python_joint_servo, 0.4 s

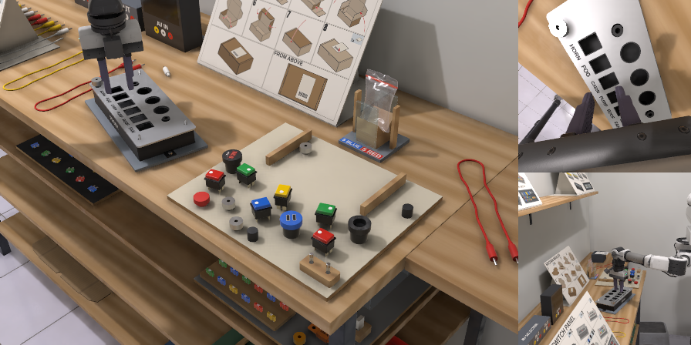R joints -81 98 86 117 81 91 86, 637 164 97, -1 0 -100, 85 -53 -1, 33. Torso joints 634. Base. Camera -36 -823 736, 59 54 -60, 66 -75 -4
arm.servo_j([-1.418, 1.707, 1.503, 2.045, 1.415, 1.581, 1.499])
arm.gripper.move(0.033)
torso.move(0.634)
base.move(0.000, 0.000, 0.000)

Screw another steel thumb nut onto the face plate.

arm.servo_j([-1.227, 1.784, 1.526, 2.227, 1.367, 1.489, 0.463])
